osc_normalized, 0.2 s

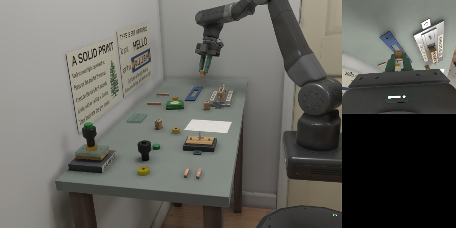R 523 -330 96, 18 35 -92, -90 45 -1, 19. Base. Camera 289 1219 441, 24 -91 -33, -97 -23 -6

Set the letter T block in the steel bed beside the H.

[-0.259, 0.201, -0.003, -0.010, 0.004, 0.288, 0.72, 0.000, 0.000, 0.000]
